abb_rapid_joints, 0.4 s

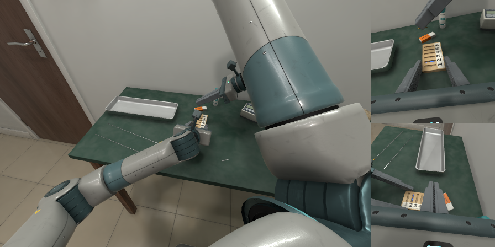R joints 124 11 132 117 -84 -82 19, 562 -417 93, 58 53 -62, 67 -74 0, 2. L joints 56 -12 -85 101 10 -73 -123, 502 -366 21, 56 -63 -53, -75 -66 0, 60. Torso joints 591. Camera 123 -48 520, 59 -40 -70, -56 -83 0
T_ROB_R: MoveAbsJ [124.5,11.2,132.3,116.9,-84.3,-82.4,19.2], vmax, fine, tool0;
T_ROB_R: g_MoveTo 1.5;
T_ROB_L: MoveAbsJ [56.2,-11.5,-84.6,100.6,10.0,-73.2,-122.7], vmax, fine, tool0;
T_ROB_L: g_MoveTo 59.5;
Set_torso [591.4];

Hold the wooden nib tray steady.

T_ROB_R: MoveAbsJ [119.8,12.6,134.2,115.6,-81.4,-83.0,16.4], vmax, fine, tool0;
T_ROB_R: g_MoveTo 0.0;
T_ROB_L: MoveAbsJ [56.3,-11.6,-84.6,100.5,10.1,-73.2,-122.8], vmax, fine, tool0;
T_ROB_L: g_MoveTo 56.0;
